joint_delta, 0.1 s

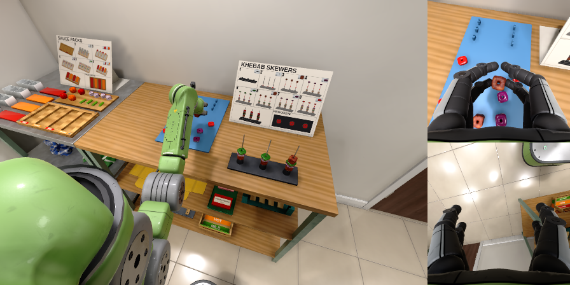R joints 40 -22 62 66 130 134 0, 369 -438 760, 0 0 -100, 0 100 0, 126, tips 18 -74 147, 18 74 147, -18 74 147, -18 -74 147. L joints 23 7 67 44 26 -85 113, 691 446 976, 67 25 -70, 35 -94 0, 3, tips 18 11 144, 18 -8 144, -18 -18 146, -18 18 146. Torso joints 640. Base. Head 29 46. Camera 104 38 1488, 61 33 -72, 48 -88 0

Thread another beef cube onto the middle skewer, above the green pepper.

R500500500500501500500500i500500500m500500500 L461423583546538425522499t500500500i500500500m500510497r500491497 B500500500 E499500
